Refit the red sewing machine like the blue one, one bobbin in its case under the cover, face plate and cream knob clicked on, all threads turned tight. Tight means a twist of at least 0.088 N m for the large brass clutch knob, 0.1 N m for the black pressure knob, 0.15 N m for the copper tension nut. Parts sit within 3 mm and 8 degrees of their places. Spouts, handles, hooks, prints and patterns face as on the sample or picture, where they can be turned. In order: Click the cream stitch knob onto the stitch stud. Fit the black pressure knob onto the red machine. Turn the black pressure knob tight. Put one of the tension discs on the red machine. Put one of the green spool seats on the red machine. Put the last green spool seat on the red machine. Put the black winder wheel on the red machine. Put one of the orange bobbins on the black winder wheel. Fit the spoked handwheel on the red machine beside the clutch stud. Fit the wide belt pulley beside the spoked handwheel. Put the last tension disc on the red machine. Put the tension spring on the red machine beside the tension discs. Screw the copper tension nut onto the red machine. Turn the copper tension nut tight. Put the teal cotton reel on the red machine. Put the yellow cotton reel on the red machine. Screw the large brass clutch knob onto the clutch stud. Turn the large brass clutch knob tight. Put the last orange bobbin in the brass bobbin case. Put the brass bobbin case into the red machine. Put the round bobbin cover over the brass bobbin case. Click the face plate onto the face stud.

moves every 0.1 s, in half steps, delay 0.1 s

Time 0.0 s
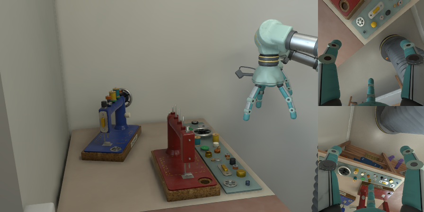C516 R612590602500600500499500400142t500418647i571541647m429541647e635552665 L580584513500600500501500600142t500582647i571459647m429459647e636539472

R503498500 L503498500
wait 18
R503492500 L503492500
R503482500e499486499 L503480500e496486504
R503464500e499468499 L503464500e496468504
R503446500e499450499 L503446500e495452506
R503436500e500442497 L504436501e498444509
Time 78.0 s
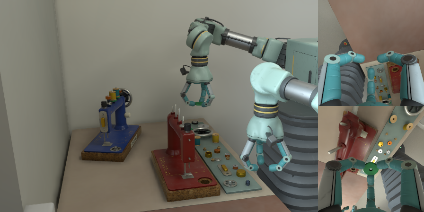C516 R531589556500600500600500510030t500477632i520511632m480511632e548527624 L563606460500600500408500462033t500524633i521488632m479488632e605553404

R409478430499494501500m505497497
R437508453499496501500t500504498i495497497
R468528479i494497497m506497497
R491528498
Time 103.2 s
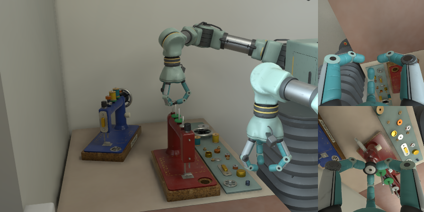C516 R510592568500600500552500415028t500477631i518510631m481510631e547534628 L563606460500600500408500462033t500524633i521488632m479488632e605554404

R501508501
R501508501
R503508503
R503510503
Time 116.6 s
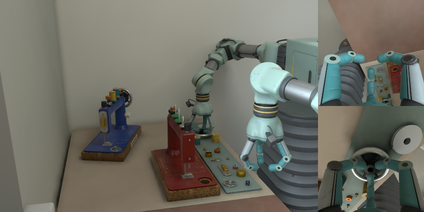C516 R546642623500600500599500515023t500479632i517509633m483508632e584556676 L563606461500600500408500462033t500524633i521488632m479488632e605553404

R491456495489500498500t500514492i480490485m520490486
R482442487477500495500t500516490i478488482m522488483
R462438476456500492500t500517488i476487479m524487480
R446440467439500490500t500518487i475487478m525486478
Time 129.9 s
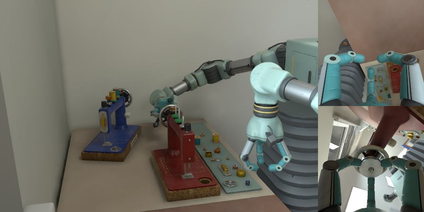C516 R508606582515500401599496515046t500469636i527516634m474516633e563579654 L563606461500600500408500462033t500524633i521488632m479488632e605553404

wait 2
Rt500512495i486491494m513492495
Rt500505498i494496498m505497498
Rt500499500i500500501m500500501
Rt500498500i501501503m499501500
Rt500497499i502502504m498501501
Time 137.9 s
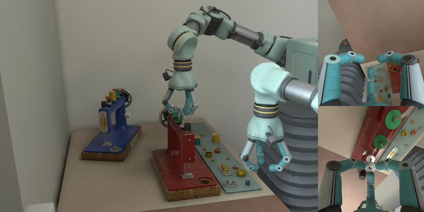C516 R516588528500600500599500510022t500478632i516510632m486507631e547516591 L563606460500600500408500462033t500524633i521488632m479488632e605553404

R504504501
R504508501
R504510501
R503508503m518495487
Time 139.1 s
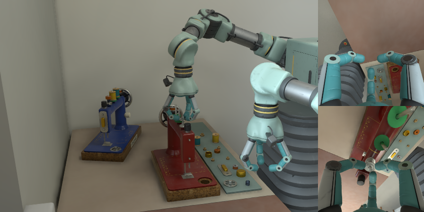C516 R517594528500600500599500510022t500478632i515510632m488512631e546519591 L563606460500600500408500462033t500524633i521488632m479488632e605553404

R502512504m512487489
R502512504
R501512501
R501512501t500514491i483489486m516487485
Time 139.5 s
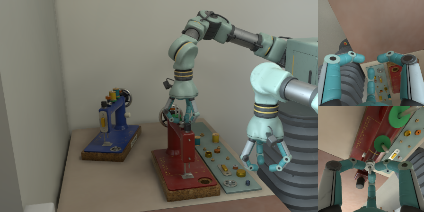C516 R517596528500600500599500510022t500478632i515509631m487510632e545521591 L563606460500600500408500462033t500524633i521488632m479488632e605553404

R501508501t500512492i485491488m514488487
R501506501t500514491i483490486m516487485
Rm515487486
R501498501m516486485
hold
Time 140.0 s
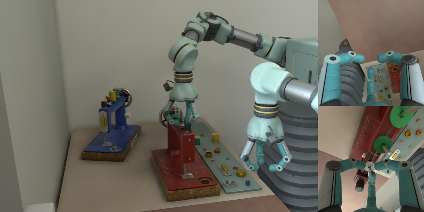C516 R517598528500600500600500510022t500478632i515509631m487510632e545522591 L563606460500600500408500462033t500524633i521488632m479488632e605553404

hold
Rm515485485
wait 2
R501498501500498500500t500508496i491495494m508492493
Rt500501500i499500500m501500500
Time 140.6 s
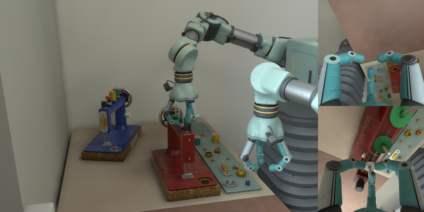C516 R517598528500600500599500510022t500478632i515509631m487510632e545522591 L563606460500600500408500462033t500524633i521488632m479488632e605553404

Rt500498500i501501500m499501500
R501496501t500500499i500499500m501500500
R503480503t500500499i500499500m500499500
R504460501t500502500i499499500
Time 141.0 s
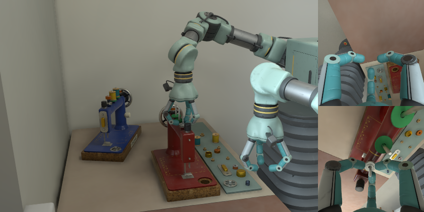C516 R516598528500600500599500511023t500477631i516509632m487511632e545522591 L563606460500600500408500462033t500524633i521488632m479488632e605553404

R514428499
R529416495500498500500t500502501i500501500m498501500
R562446483500494500500i501501501m497501501
R591502472501490499500i502501501
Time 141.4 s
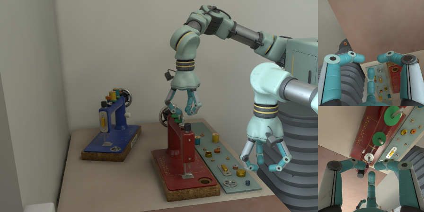C516 R519586527499600500599501511021t500479632i515509632m486510632e548516591 L563606460500600500408500462033t500524633i521488632m479488632e605553404

R606562467501490499500t500501501m498500501
R602590466500492500500
R598604468499492499500t500501500m499499500
R596606469499492499500
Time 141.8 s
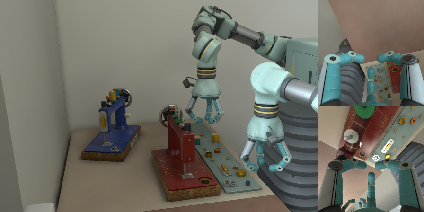C516 R536596521500600500599500517023t500480633i516509632m484510633e548516588 L563606460500600500408500461033t500524633i521488632m479488632e605553404

R598606470499492499500
R598606470500494500500
R599606469500494500500
R596606469500494500500
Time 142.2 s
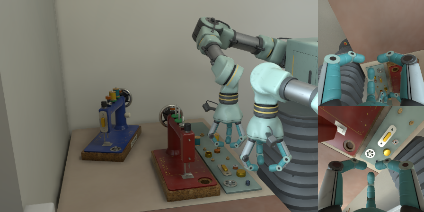C516 R551613516500600500598500521023t500481632i517509632m483510633e545526580 L563606460500600500408500462033t500524633i521488632m479488632e604553404

R580606475500494500500
R562600483499494499500
R535584491
R518560498
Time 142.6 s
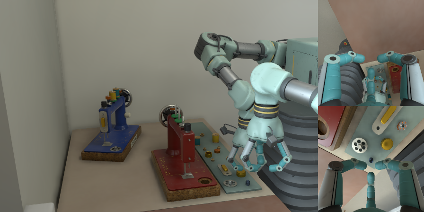C516 R566634510501600501597499525023t500481632i517509632m483510633e545539568 L563606460500600500408500462033t500524633i521488632m479488632e604553404

R506532500
R503512503
hold
hold
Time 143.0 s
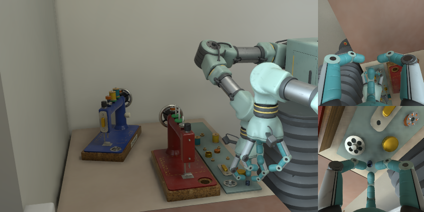C516 R568641510501600500597499525023t500481632i517509632m483510633e545546566 L563606460500600500408500462033t500524633i521488632m479488632e604553405

R501508501
R500520500500500503500
R500526500
R500520500t500504500i496498500m504498500
R499510501t500505500m505497500
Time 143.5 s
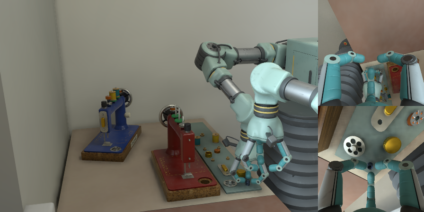C516 R567644510500600500597500525023t500481632i517509632m483510633e545548565 L563606460500600500408500462033t500524633i521488632m479488632e604553404

R500504503i496498500
Rt500504500i496497500m505497500
Rt500504500i496497500m505497500
R501498501t500501500i496497500m502499500
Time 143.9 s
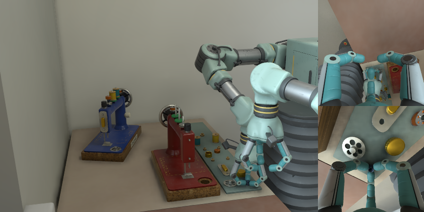C516 R567645510500600500597500525013t500485632i513508633m488507633e545549564 L563606460500600500408500461033t500524633i521488632m479488632e604553404

R501496501t500501499i497499498m503498497
R501486501t500503497i494497495m506496494
R500470503t500506495i491496492m509495492
R493438505
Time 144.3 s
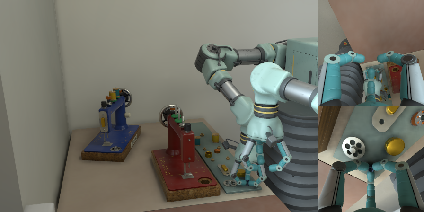C516 R567645510500600500597500525010t500486632i511506633m489506633e545549564 L563606460500600500408500462033t500524633i521488632m479488632e604553404

R481410509i492496494m508496494
R458386519
R435374527500502500500
R418368533m508497495
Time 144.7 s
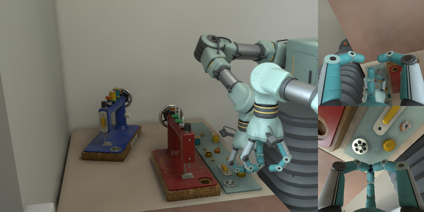C516 R565634510499600500597500525009t500487631i511506632m490505632e544539569 L563606460500600500408500462033t500524633i521488632m479488632e604553404

R411366535
R408372538
R403378538
R393388540
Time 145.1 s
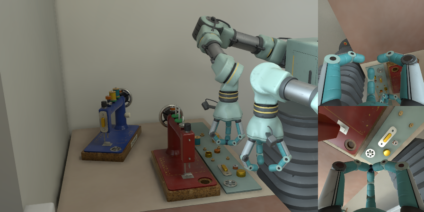C516 R551612516499600500597500524009t500487631i511506632m490505632e545524582 L563606460500600500408500462033t500524633i521488632m479488632e604553404

R384398543
R382414546
R389432544
R417466535
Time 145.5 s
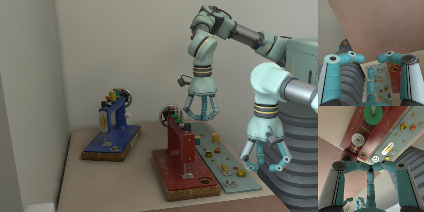C516 R529591524500600500597500524009t500487631i511506632m490505632e548515590 L563606460500600500408500462033t500524633i521488632m479488632e605553404

R447496522
R479512511
hold
R501500501
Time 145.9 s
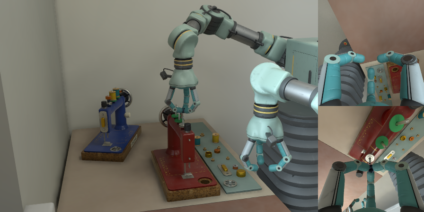C516 R516587528500600500597500524009t500487631i511506632m490505632e547516591 L563606460500600500408500462033t500524633i521488632m479488632e605553404

hold
hold
hold
R501502501499502501500
R503506500
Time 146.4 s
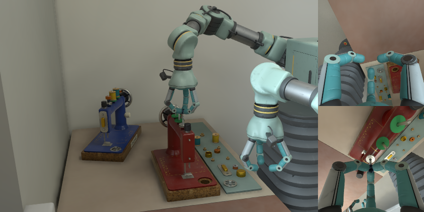C516 R516588528500600500597500525009t500487631i511506632m490505632e547516591 L563606460500600500408500462033t500524633i521488632m479488632e605553404

R503510500
R503508503
R503508503
R503508503t500504498i492495494m509497495
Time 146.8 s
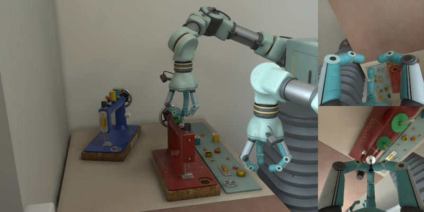C516 R516589528499600500597501524009t500487631i511506632m490505632e547517591 L563606460500600500408500462033t500524633i521488632m479488632e605553404

R503510503
R503510503
R503512503
R503512503
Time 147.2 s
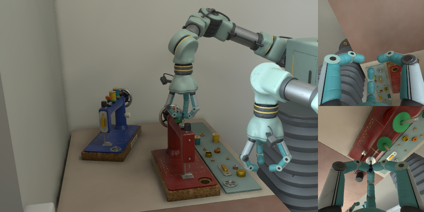C516 R516592528499600500597501524009t500487632i511506632m490505632e546518591 L563606460500600500408500462033t500524633i521488632m479488632e605553404

R503512503
R501510501
R501510501
R501510501
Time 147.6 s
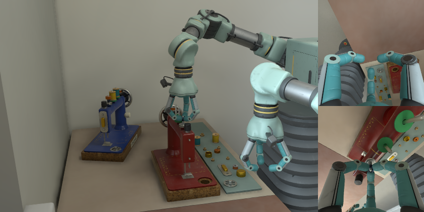C516 R516594528499600500597501524009t500487632i511506632m490505632e546520591 L563606460500600500408500462033t500524633i521488632m479488632e605553404

R503508503
R503506503
hold
R502500504
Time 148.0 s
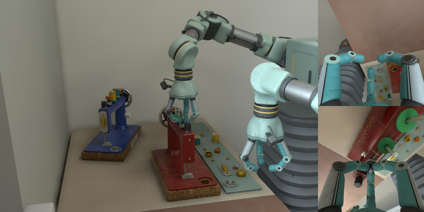C516 R516596528499600500597501524009t500487632i511506632m490505632e545521591 L563606460500600500408500462033t500524633i521488632m479488632e605553404

hold
hold
R503498503t500502498i496497497m504499497
Rt500501500i499500500m501500500
Rt500498500i501501500m499501500
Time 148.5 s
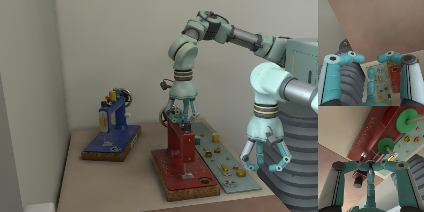C516 R516596528499600500597501524009t500487632i511506632m490505632e545521591 L563606460500600500408500462033t500524633i521488632m479488632e605553404

R503494503t500499500
R504476504t500498499i501501499m499501499
R507456510500496500500t500497500i502501500m498501500
R527438533500482500500t500490501i509505500m489506500
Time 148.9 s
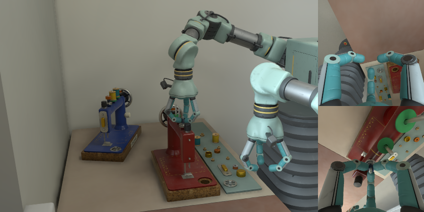C516 R516594528499600500597501524013t500485631i513507632m488506632e546520591 L563606460500600500408500462033t500524633i521488632m479488632e605553404

R548434563500464500500t500491501m490506500
R575444596500444500500m493505500
R587468615500434500500t500498500
R591510619501430499500
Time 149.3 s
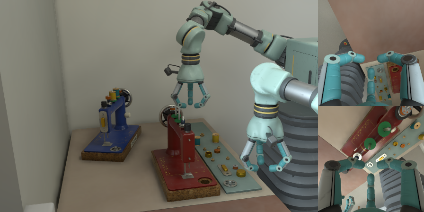C516 R525584539499600500589501546032t500476632i521512632m479512632e549512602 L563606460500600500408500462033t500524633i521488632m479488632e605553404

R588550614501432499500e519512610
R578586601501438499500e508534592
R570608589501446499500
R561620578501454499500
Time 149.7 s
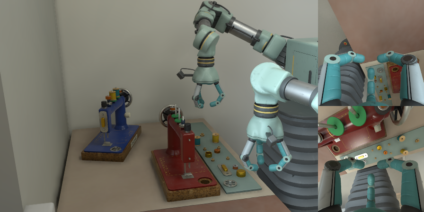C516 R540594558499600500564501577033t500475632i522512632m479512632e554512623 L563606460500600500408500462033t500524633i521488632m479488632e605553404

R558628573501458499500
R552632567500460500500
R548636563500462500500
R537634548500470500500
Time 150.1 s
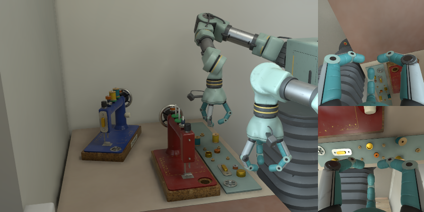C516 R550617571499600500541500591033t500475632i522512632m479512632e552524633 L563606460500600500408500461033t500524633i521488632m479488632e605553404

R527628533500480500500
R515604516500490500500e483594506
R507574507
R503538503
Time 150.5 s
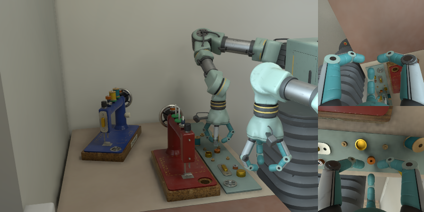C516 R554638576500600500530500595033t500475632i522512632m479512632e549541636 L563606460500600500408500462033t500524633i521488632m479488632e605553404

R501514501
hold
hold
hold
R499506501
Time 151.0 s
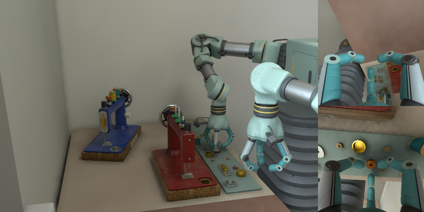C516 R554642576500600500530500595033t500475632i522512632m479512632e548546636 L563606460500600500408500462033t500524633i521488632m479488632e605553404

R499516501
R500520503500498500500
R501518501t500505500i497499500m503498500
R501510501t500506500i496498500m504497500
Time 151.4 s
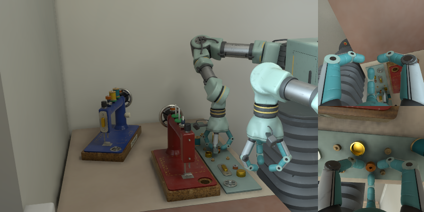C516 R554645577500600500529500596033t500475632i522512632m479512632e548548636 L563606460500600500408500462033t500524633i521488632m479488632e605553404

Rt500506500
Rt500504500i496498500m504498500
Rt500503500i496498500m504498500
Rt500498500i496498500m502499500
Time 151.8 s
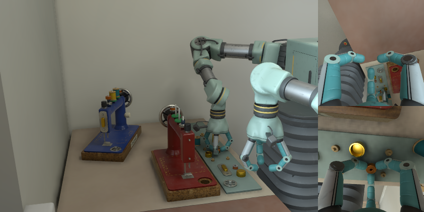C516 R554646576500600500529500596022t500482633i517510632m483510632e547549635 L563606460500600500408500462033t500524633i521488632m479488632e605553404

R501496501i496498500m499500500
R501486501500498500500t500502498i496498497m504497497
R501468501500496500500t500507497i493496495m508495495
R503434500499490501500t500505498i496498497m507497497
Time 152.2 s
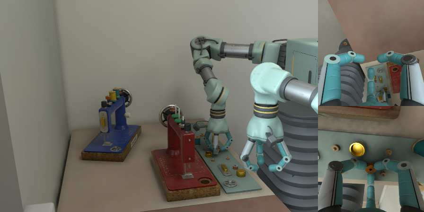C516 R554645577500600500529500596020t500481632i514508632m484509632e548549635 L563606460500600500408500462033t500524633i521488632m479488632e605553404

R501400499499482501500t500504498i495497497m507497496
R500368492500474500500t500505497i493497496m508496495
R496350483501468499500i493496495e528382499
R493346464501458499500t500506496i491496494m509495494e526382478
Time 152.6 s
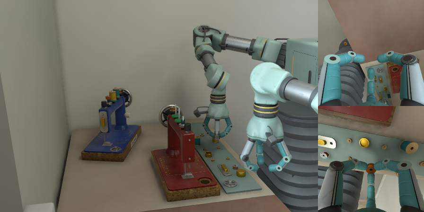C516 R554631576499600500520500598019t500483632i515508632m485509632e550537637 L563606460500600500408500462033t500524633i521488632m479488632e605553404

R485354443500448500500t500507496i490495493m511494493e521392459
R471378413500436500500t500508496i489494493e504416428
R454402393500430500500m512493492e492438403
R433424381501430499500
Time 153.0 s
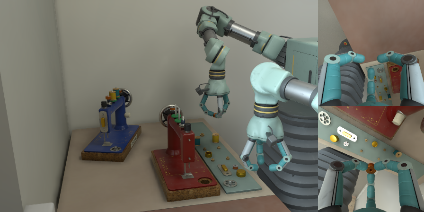C516 R550603565499600500485500599018t500483631i514508631m485509632e554517631 L563606461500600500408500462033t500524633i521488632m479488632e605553404

R416434382500434500500
R399442388500438500500
R391448397499442501500t500506497i491495494m510495494
R391452405499448501500t500505497i492496495m509495495
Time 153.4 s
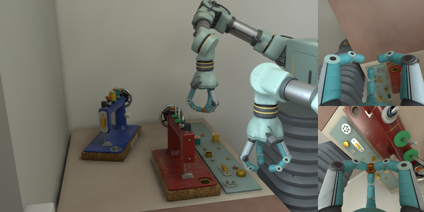C516 R534592544500600500448500585018t500483632i514508632m485509632e551511611 L562606460500600500408500462033t500524633i521488632m479488632e605553404

R400460416499454501500t500506497i491495494m510495494
R427482438499468501500t500507496i489495493m511494493
R455506464499480501500m512494492
R481514488i490495493m511494493
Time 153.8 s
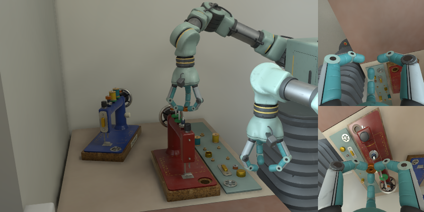C516 R518586529500600500428500569018t500483632i514508632m485509632e549513593 L563606460500600500408500462033t500524633i521488632m479488632e605553404

R494508500499496501500t500504497i492497495m508496495
R500500503
hold
hold
